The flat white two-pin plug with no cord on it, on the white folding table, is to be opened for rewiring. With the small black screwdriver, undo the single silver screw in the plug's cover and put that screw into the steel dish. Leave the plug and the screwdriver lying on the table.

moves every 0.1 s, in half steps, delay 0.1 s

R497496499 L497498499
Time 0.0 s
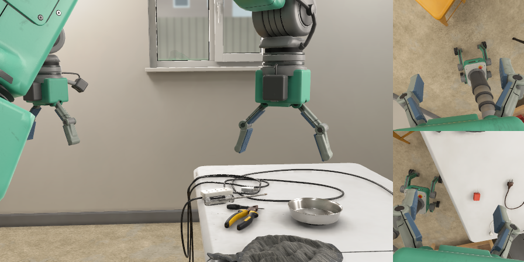C508 R536530404500600500588500452116e483442346 L425533458500600500588500453116e361444413

hold
B501503498
B501507496
B502511494
B503515493
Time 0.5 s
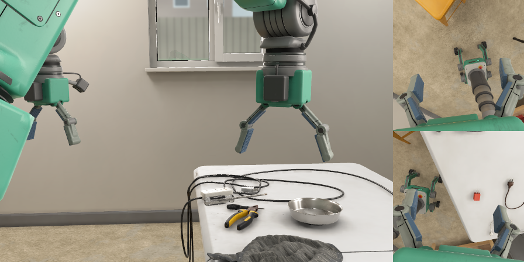C508 R536530404499600500588501452116e482442346 L426533458499600500588500452116e361444414

B504518491
B504521489
B505524487
B506527485
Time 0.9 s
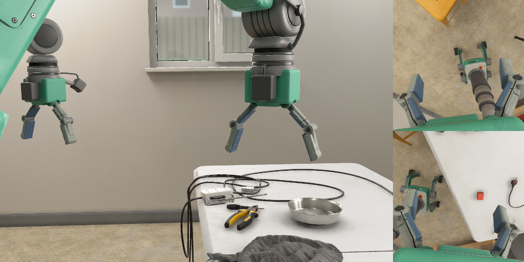C508 R531530405500600500586500450116e476442349 L423533463500600500586500450116e357444420

B507530483
B507533481
B508537480
B509540478
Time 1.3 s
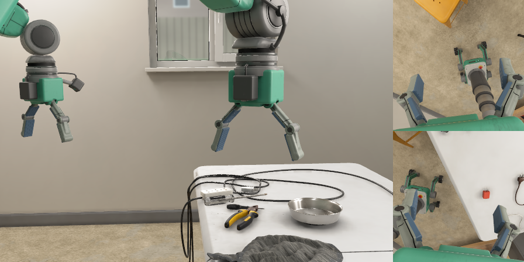C508 R525530407500600500584500445116e467442353 L419533469500600500584500445116e351444430

B510543476
B510546475
B511548474
B512550472
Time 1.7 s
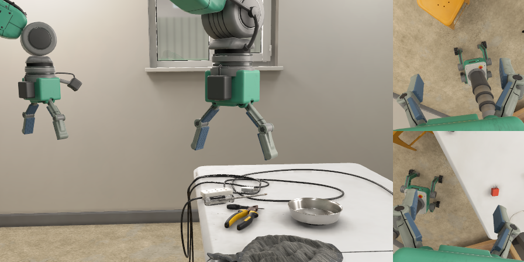C508 R516530409500600500580500440116e454442360 L414533479500600500580500440116e344444445

B512553471
B512556470
B513558468
B514560467
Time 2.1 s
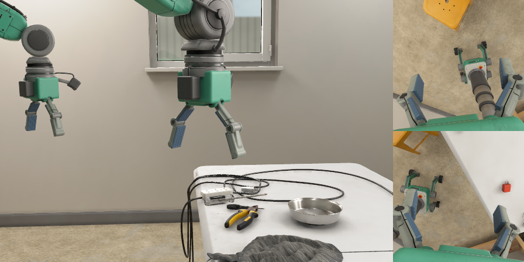C508 R505530414500600500574500433116e439442370 L410533492499600500574500433116e336444464

B515563466
B515564465
B516566464
B516567463
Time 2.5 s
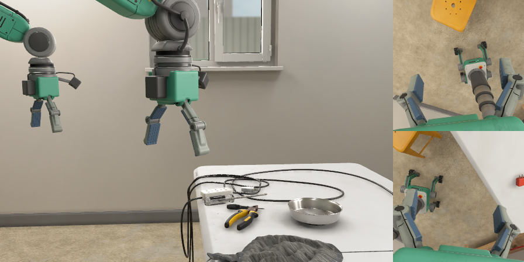C508 R492530420500600500567500426116e422442383 L405533507500600500567500426116e330444487

B516569462
B517570461
B517572461
B517573460
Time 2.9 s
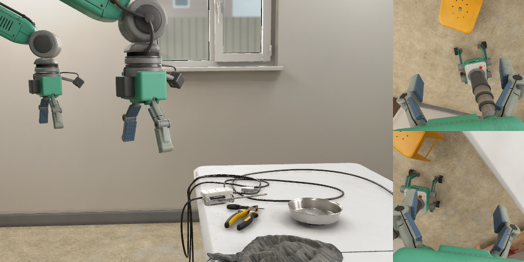C508 R478530428500600500558500419116e405442399 L402533525500600500558500419116e325444513

B518574459
B518574459
B518575459
B518575459
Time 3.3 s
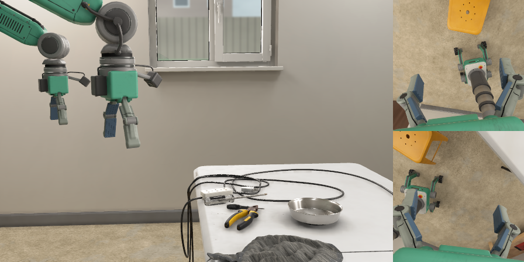C508 R465530439500600500548500412116e389442419 L401533544500600500548500412116e323444542

B518575459
B518575459
B518576458
B519576458
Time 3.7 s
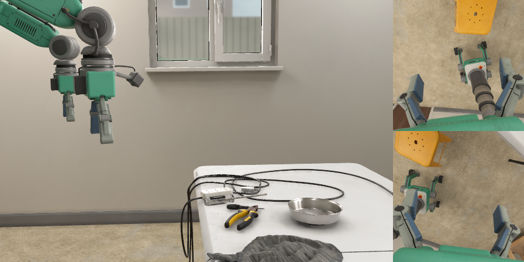C508 R453530452500600500537500407116e375442441 L403533564500600500537500407116e325444571

B518575459
B518574459
B518574459
B518573460
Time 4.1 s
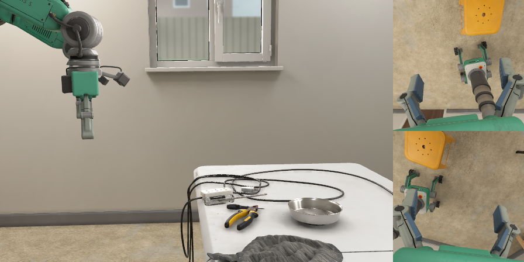C508 R443530466500600500525500403116e364442465 L407533583500600500525500403116e331444599

B517572461
B517571461
B516570462
B516568463
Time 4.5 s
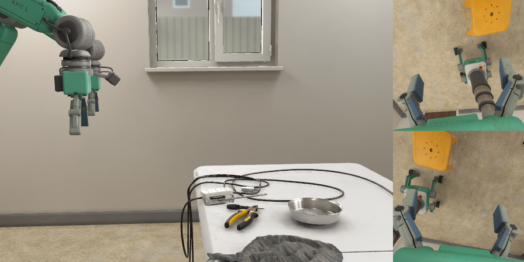C508 R435530480500600500513500401116e356442489 L413533601500600500513500401116e339444626

B516566463
B516565464
B515563465
B514561467
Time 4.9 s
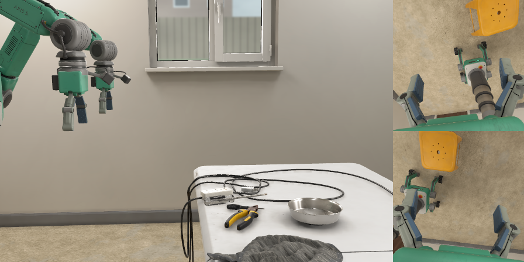C508 R429530494500600500502500400116e352442511 L420533617500600500502500400116e350444650

B513559468
B513557469
B513554470
B512552471
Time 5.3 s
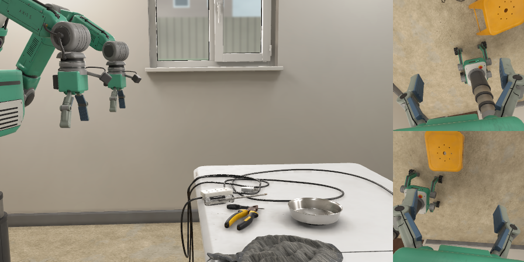C508 R424530507500600500493500400116e350442532 L428533630500600500493500400116e361444670

B511549473
B510547475
B510544476
B509541477
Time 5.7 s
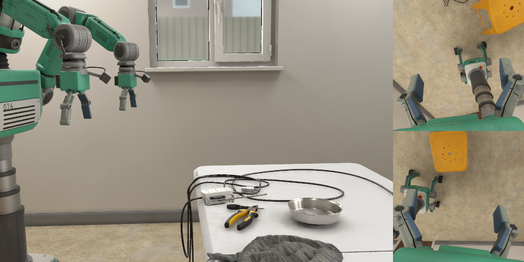C508 R422530519500600500484500401116e349442549 L436533641500600500485500401116e372444686

B509538479
B508535481
B507532483
B506528484
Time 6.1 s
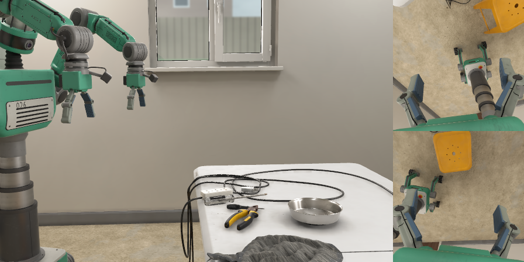C508 R421530527500600500478500402116e350442562 L443533648500600500478500402116e382444697

B505525486
B505522488
B504519490
B503515492
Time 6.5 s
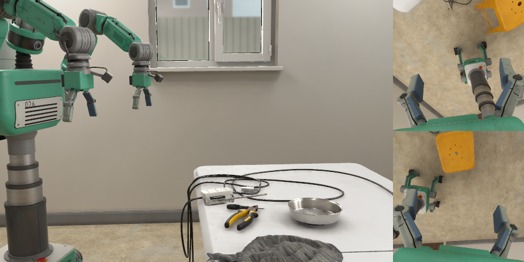C508 R421530533500600500474500403116e351442571 L447533653500600500474500403116e389444705

B502512494
B502508495
B501505497
hold
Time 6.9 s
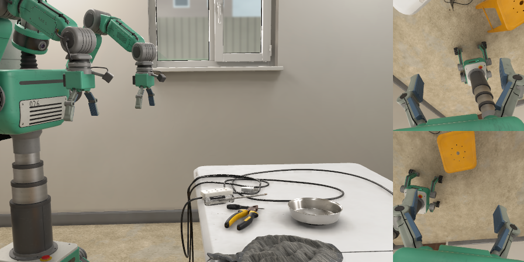C508 R420530536500600500472500404116e352442576 L450533656500600500472500404116e392444708

hold
hold
hold
hold
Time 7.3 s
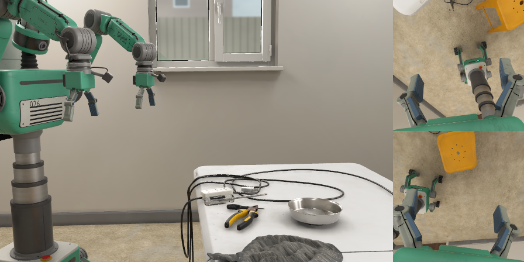C508 R420530536500600500472500404116e352442576 L450533656500600500472500404116e392444709

hold
hold
B503501499
B510505498
B519509496
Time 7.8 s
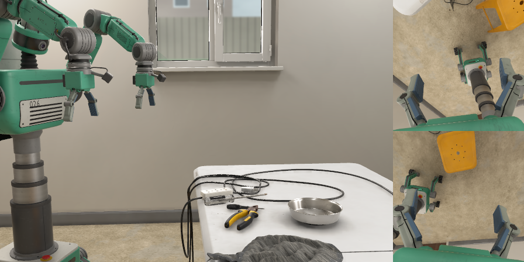C508 R420530536500600500472500404116e352442576 L450533655500600500472500404116e393444709

B528514494
B536518493
B543522491
B550524490
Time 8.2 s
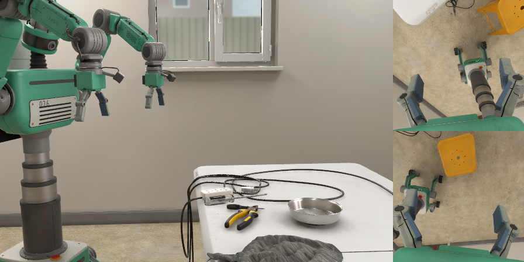C508 R430530536500600500470500405116e363442578 L462533655500600500470500405116e406444710

B555526489
B559528488
B561529487
B563530487
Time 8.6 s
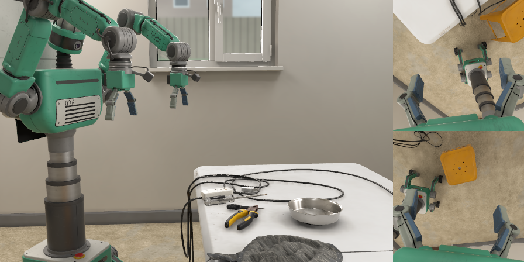C508 R452530537500600500467500406116e385442581 L487533655500600500467500406116e432444711

B562530488
B560529488
B557527488
B553526489
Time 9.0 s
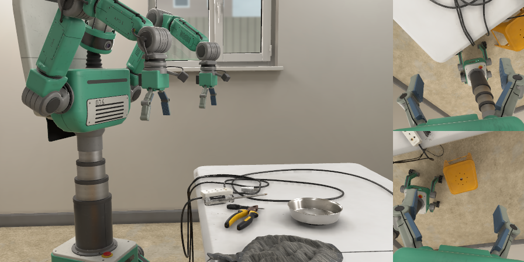C508 R476530537500600500464500407116e411442583 L516533654500600500464500407116e463444711

B548523491
B541520492
B533516493
B525512495
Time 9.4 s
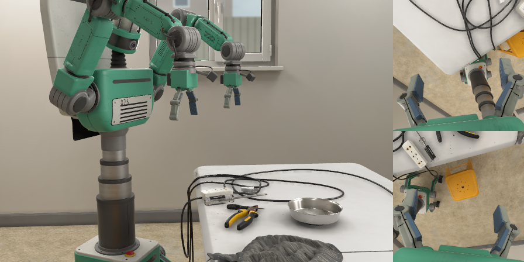C508 R495530536500600500461500408116e431442584 L538533652500600500461500408116e487444711

B516507497
B507503498
hold
hold
